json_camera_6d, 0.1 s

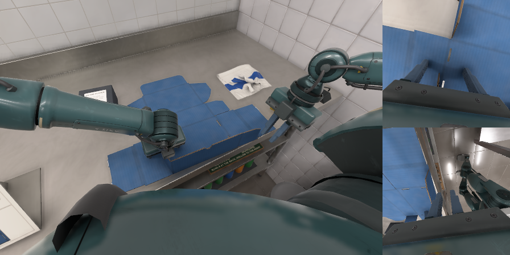R 220 19 499, -28 70 66, 53 68 -50, 20. L -89 71 575, -14 35 93, 91 -32 26, 85. Base. Head -24 51. Camera 509, 0 -63 -78
{"right": {"position": [0.220, 0.019, 0.499], "rotation": [0.800, -0.214, 0.561, 0.532, 0.684, -0.499], "gripper": 0.020}, "left": {"position": [-0.089, 0.071, 0.575], "rotation": [-0.388, -0.880, 0.273, 0.911, -0.321, 0.260], "gripper": 0.085}, "base": [0.000, 0.000, 0.000], "head": [-0.422, 0.893]}

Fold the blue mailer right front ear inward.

{"right": {"position": [0.227, 0.049, 0.527], "rotation": [0.859, -0.085, 0.504, 0.409, 0.707, -0.577], "gripper": 0.020}, "left": {"position": [-0.089, 0.077, 0.584], "rotation": [-0.384, -0.883, 0.268, 0.911, -0.316, 0.266], "gripper": 0.085}, "base": [0.000, 0.000, 0.000], "head": [-0.422, 0.893]}
